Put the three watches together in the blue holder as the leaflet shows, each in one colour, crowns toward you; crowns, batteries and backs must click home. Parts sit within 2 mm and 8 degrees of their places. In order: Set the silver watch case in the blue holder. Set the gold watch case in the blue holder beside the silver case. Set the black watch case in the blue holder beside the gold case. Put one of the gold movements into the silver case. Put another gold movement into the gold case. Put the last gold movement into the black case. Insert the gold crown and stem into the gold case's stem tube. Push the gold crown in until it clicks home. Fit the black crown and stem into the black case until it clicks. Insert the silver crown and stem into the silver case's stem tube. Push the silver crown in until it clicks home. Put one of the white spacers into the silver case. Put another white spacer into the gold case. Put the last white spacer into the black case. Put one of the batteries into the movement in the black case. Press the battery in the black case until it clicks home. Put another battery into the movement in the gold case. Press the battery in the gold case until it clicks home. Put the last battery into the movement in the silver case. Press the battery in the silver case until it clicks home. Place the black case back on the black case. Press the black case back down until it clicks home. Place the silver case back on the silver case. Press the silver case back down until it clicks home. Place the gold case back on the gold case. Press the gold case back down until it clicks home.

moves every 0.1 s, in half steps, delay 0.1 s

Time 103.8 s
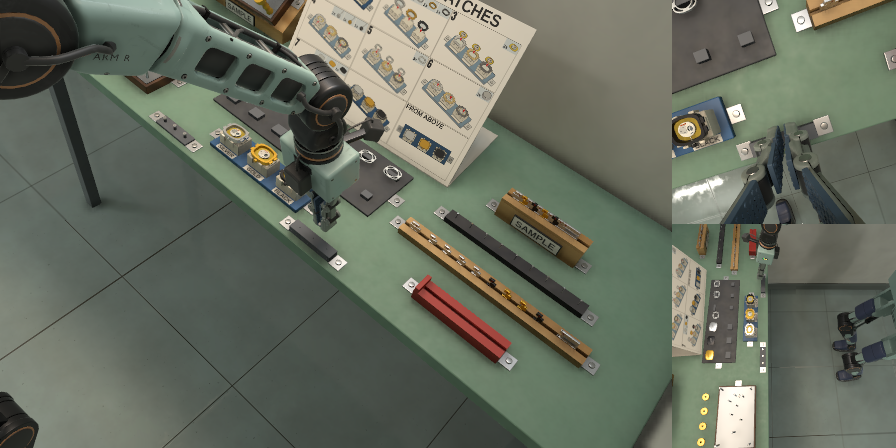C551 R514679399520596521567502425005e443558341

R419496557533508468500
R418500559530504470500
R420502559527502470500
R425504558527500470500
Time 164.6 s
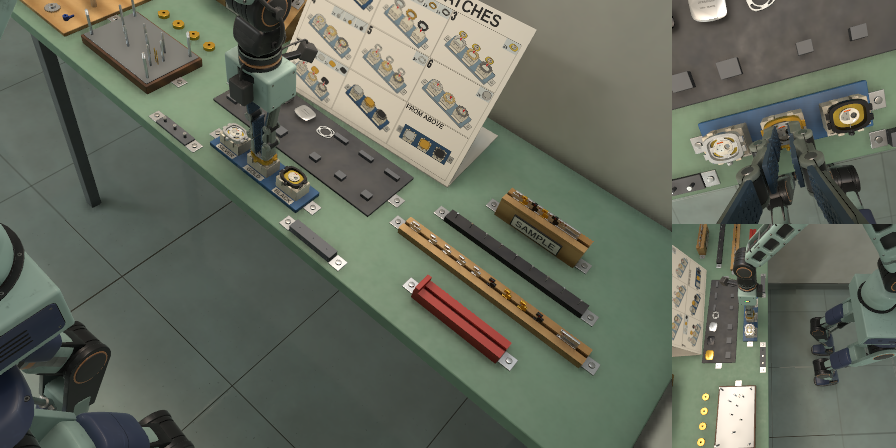C551 R490682436503600504574501433013e446548390

R503502500
R501498501
R501494501500500500527
R499486499
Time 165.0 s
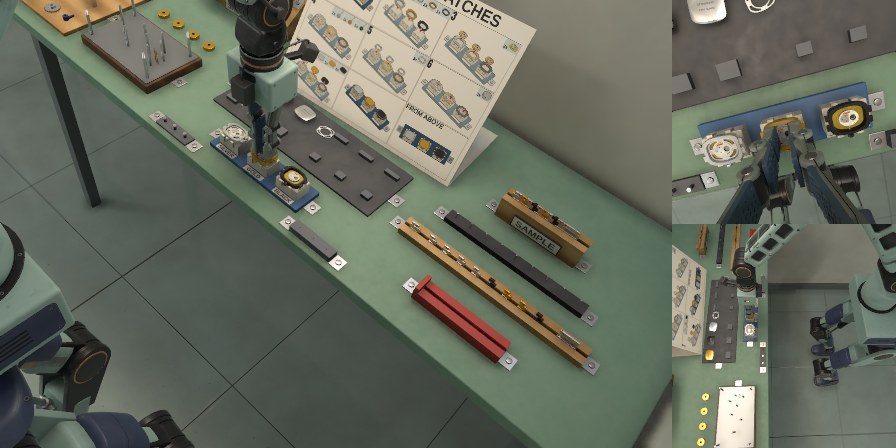C551 R491682436503600504574501433013e446548390

R497484497
R497488500
hold
R500500500
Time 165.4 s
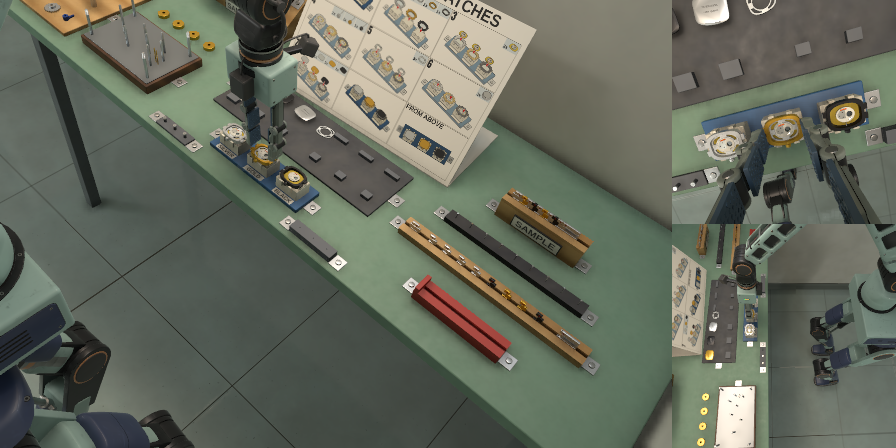C551 R490679436503600504574501433040e445547389

hold
hold
hold
R506492506501482499493
R513486513503462497500
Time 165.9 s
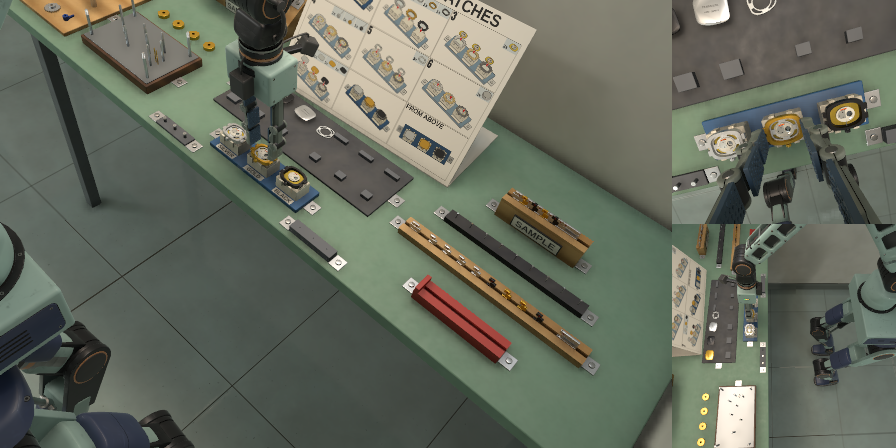C551 R491678436503600505577500437039e445547389

R528484528506438497500e523506489
R542490543507420499500
R551498551507412499500
R555502555509412497500
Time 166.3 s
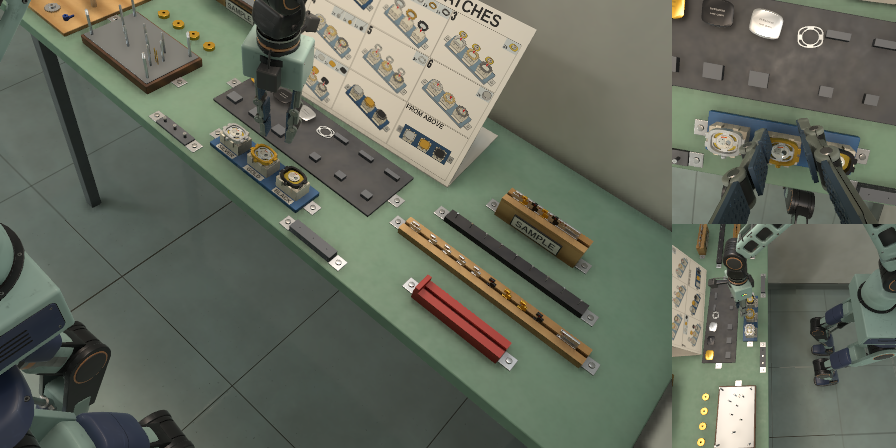C551 R498676443501600510598501478033e450548387

R556508557510412499500
R556514557510410501500
R553522554510410504500
R548528551508414503500
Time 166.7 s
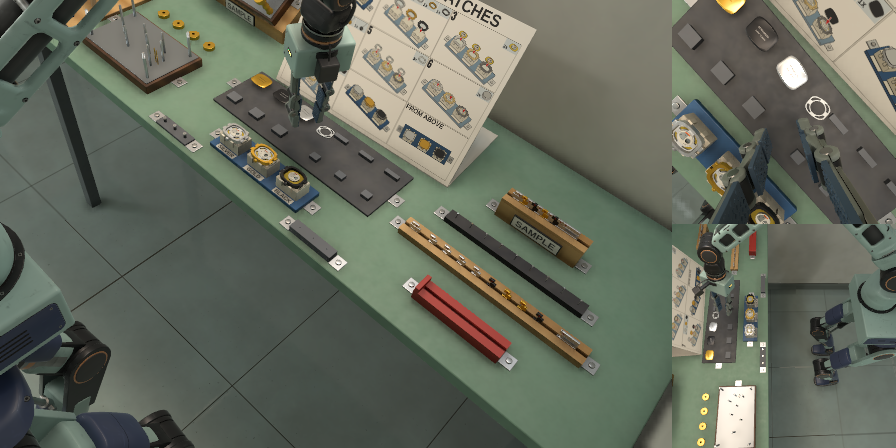C551 R510678455492599514590501544033e466561386

R535528538507430501500
R522526526506448503500
R513520513504466501500
R506514506503482500500
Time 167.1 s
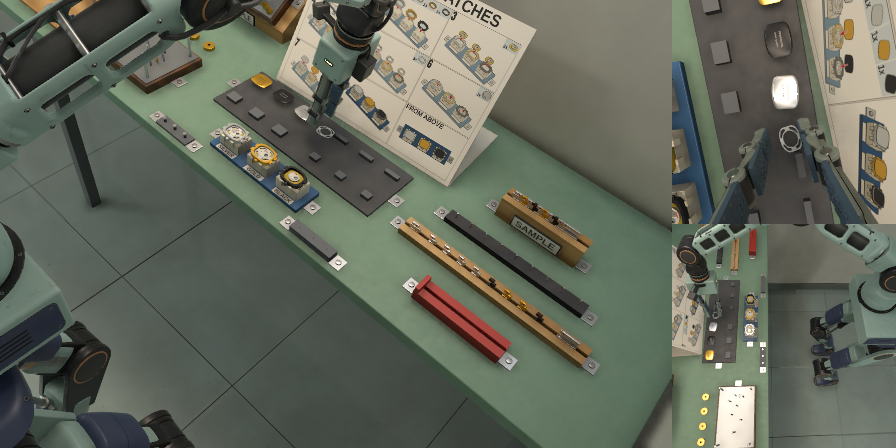C551 R517684462483598512559501581033e477580390

R501504501501492499500
hold
R500500500
hold
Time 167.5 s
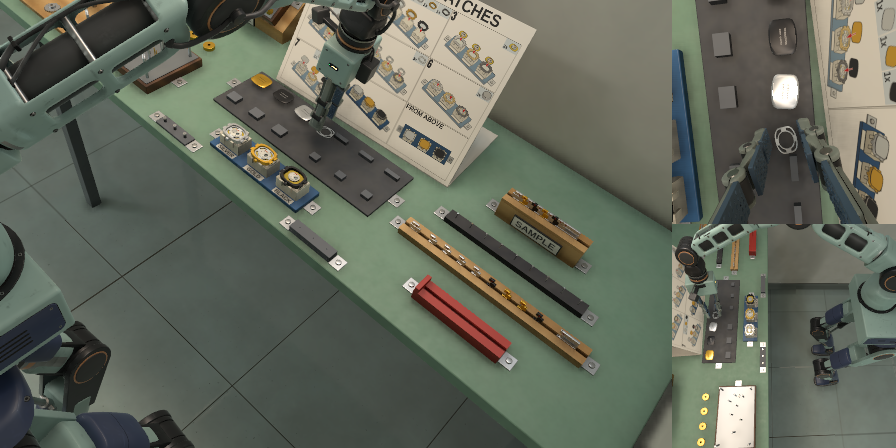C551 R517685462483598512554500584033e478583391

R500502500
R501512499
R501526496
R501526496501500501500
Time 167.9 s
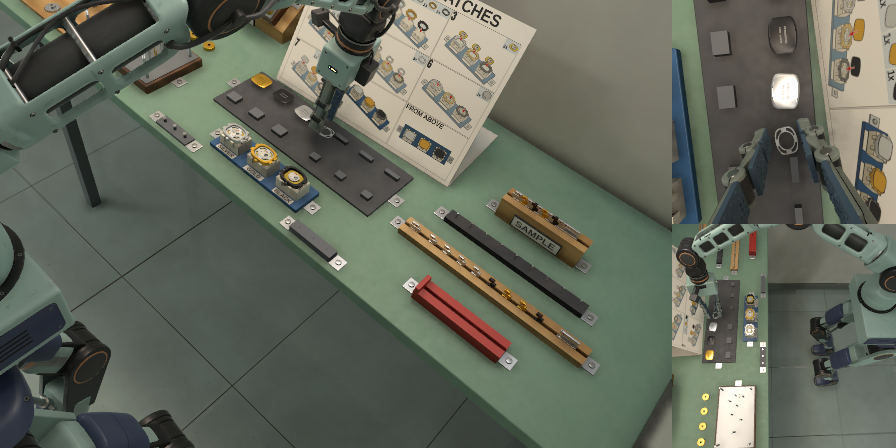C551 R517687462483598512555500584033e479583391

R500516500
R500508500
hold
R500502500500500500489
hold
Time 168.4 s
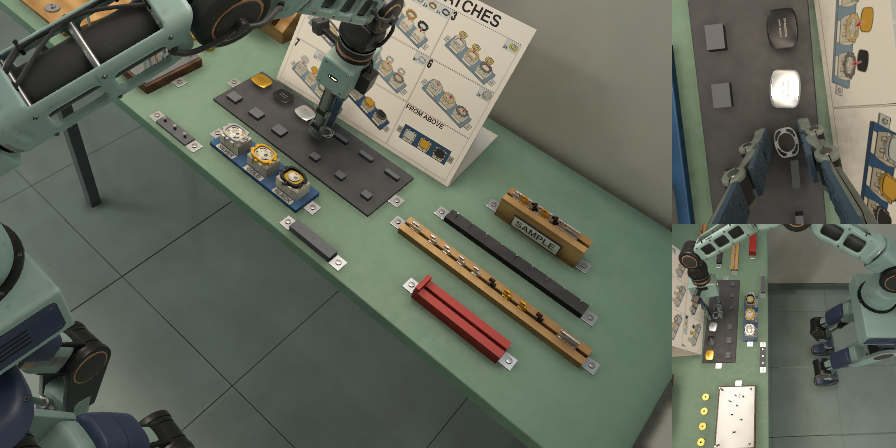C551 R517690461482598512555499584033e480585391

hold
hold
hold
hold
R500480500
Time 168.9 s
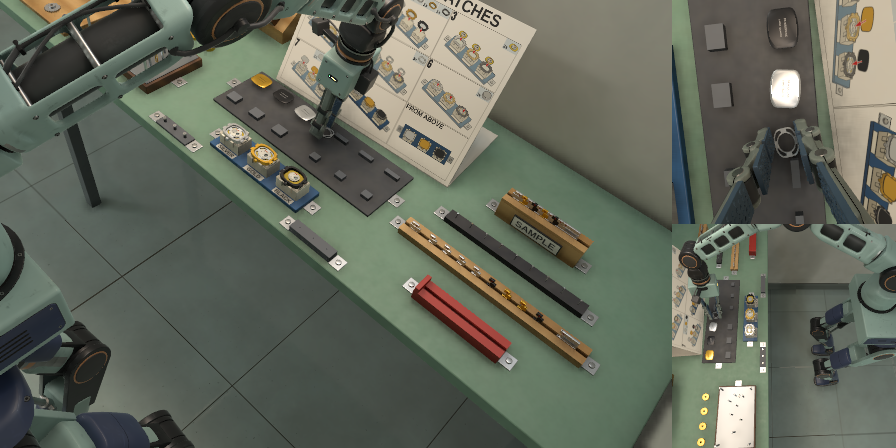C551 R517690461482598512555500584026e480585391

R499460499
R494446486500504500500
R489448469500506500500
R481454446501508499500
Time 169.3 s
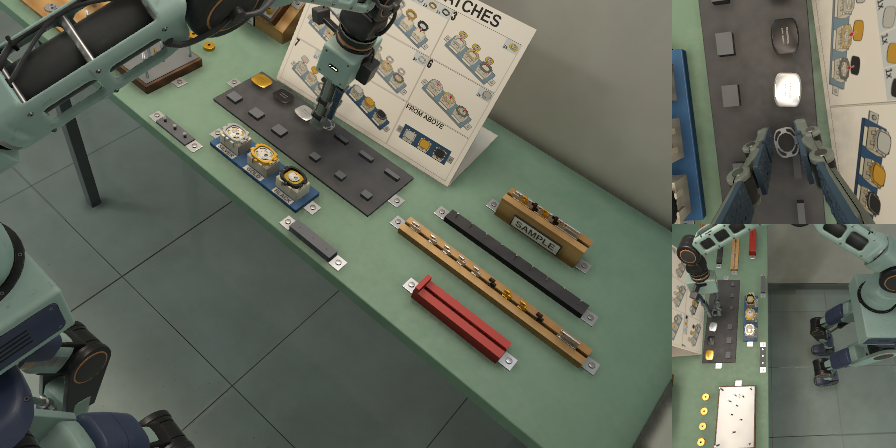C551 R517683460482598513556499583026e478580389

R472462423501508499500
R467472412501510501500
R465482408501510501500
R465494408500510500500
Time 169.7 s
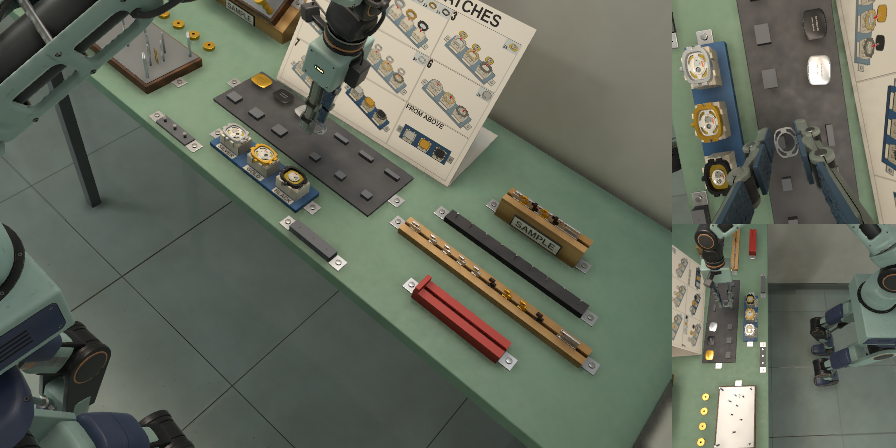C551 R511674445485598515561497579026e474563376

R464502412500510500500
R472510432500508500500
R482516453500506500500
R492516474
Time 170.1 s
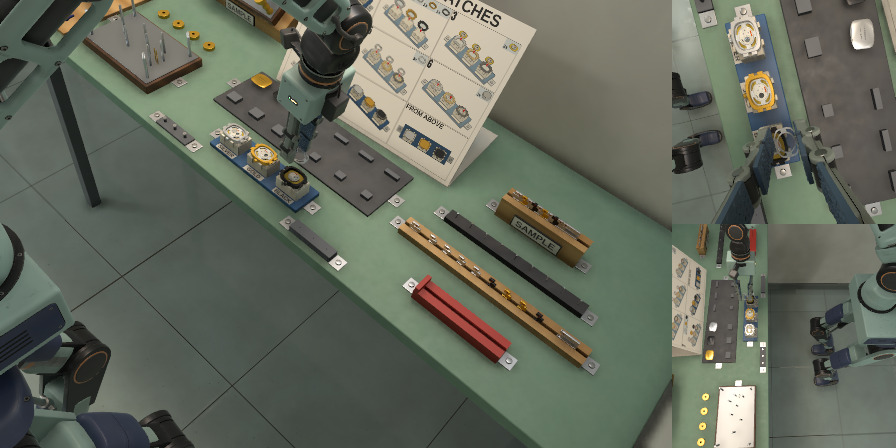C551 R504675426487598518567495574026e467551363

R494512489499502501500
R500506497
R500504500
hold
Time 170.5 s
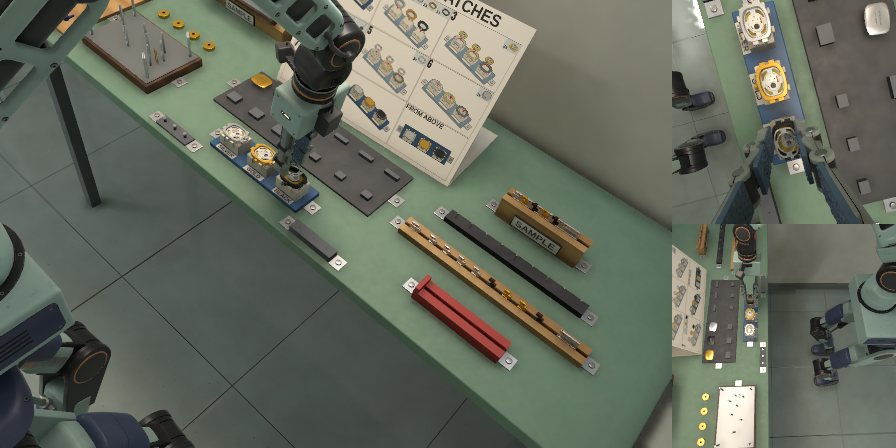C551 R503677424487598517568496573026e468551363

hold
R501508501501500499500
R501518501501498499500
R501518499
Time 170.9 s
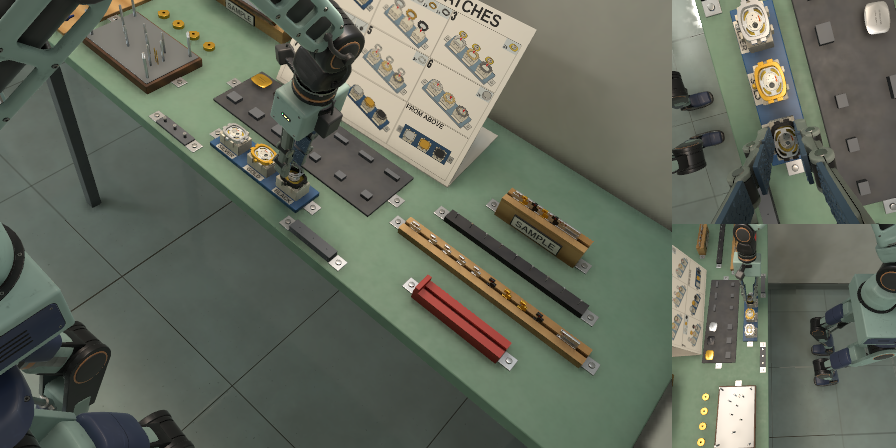C551 R503678424487598518568495573026e468552363

R500512500
hold
R500502500
hold
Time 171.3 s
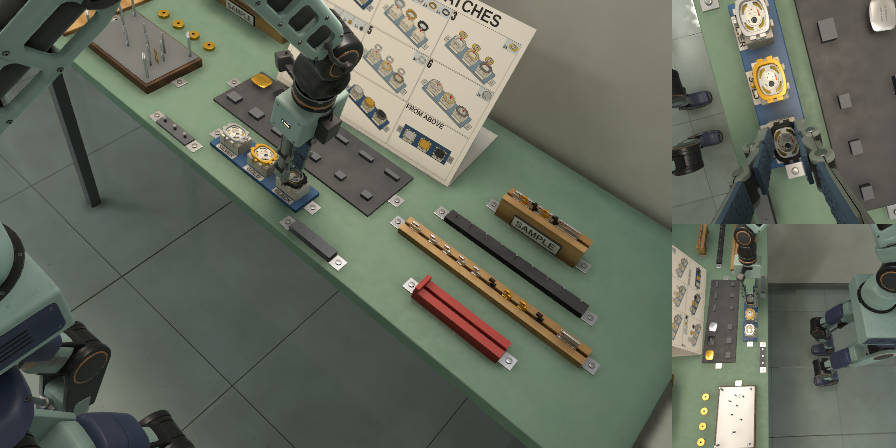C551 R503681424487598518567495574026e469553363

hold
hold
R500500500500500500510
R500500500500500500506
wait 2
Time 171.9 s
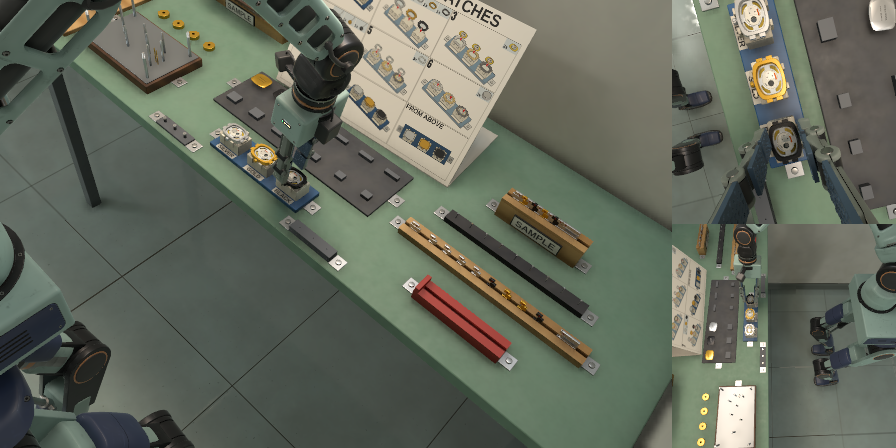C551 R503681424487598518567495574032e470553363

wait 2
R500492500
R497484503500504500483
R483474511497526497500
R463468522493550496500
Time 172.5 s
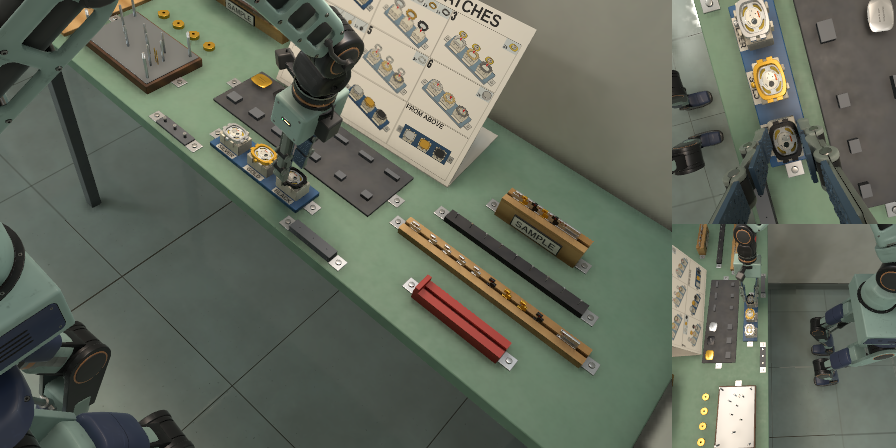C551 R503679424487598518568495573032e469552363

R438474536490566496500
R421484548489576497500
R412496550489576500500
R409502553490576501500
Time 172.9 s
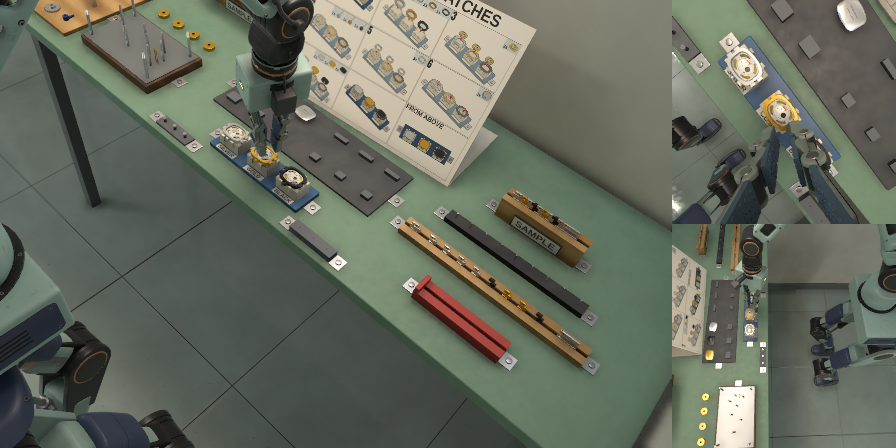C551 R491674431498599515593496536015e453543372

R413508552490574501500
R412514553490572504500
R409522553490574507500
R416530549491574506500
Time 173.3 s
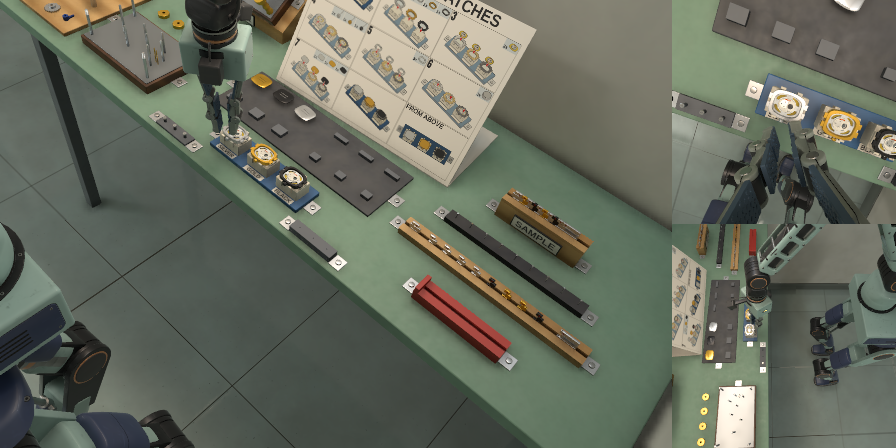C551 R469676444503600506597499475015e435543390

R433534538493564504500
R455534525496550504500
R479526513499532504500
R493516504500518503500
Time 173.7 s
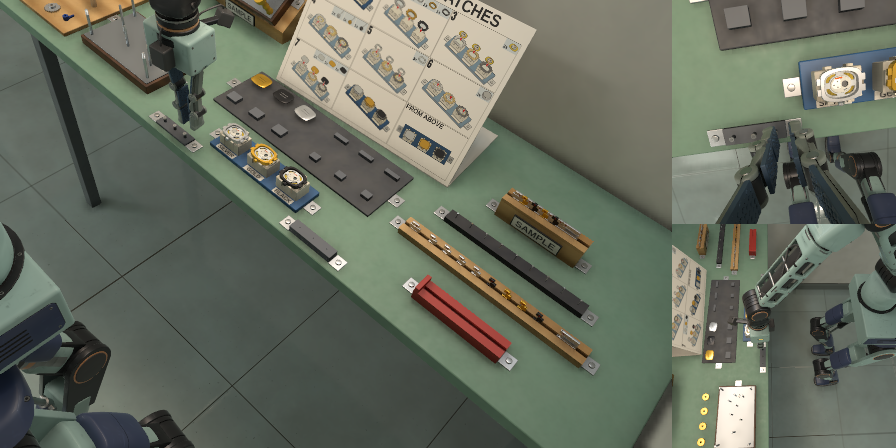C551 R456682451501600501579500439015e429547399

R499508501
R500504500500502500500
hold
hold
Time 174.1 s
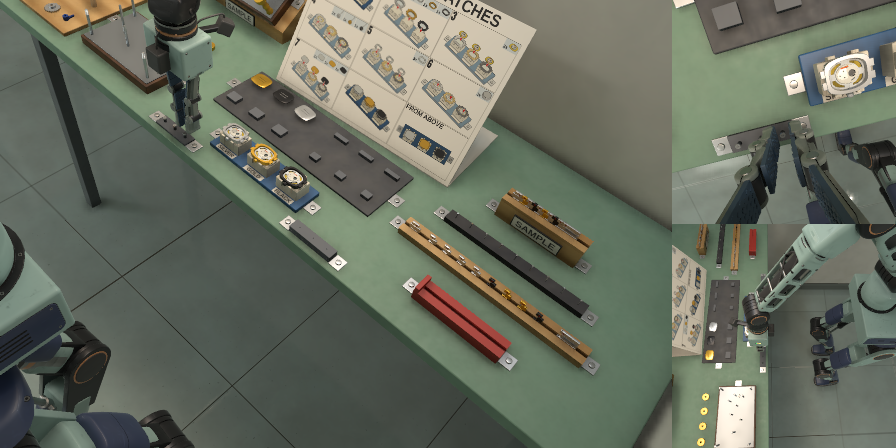C551 R455685452500600500574500432015e429549401

R497512503
R496522504
R494524503
R499516501
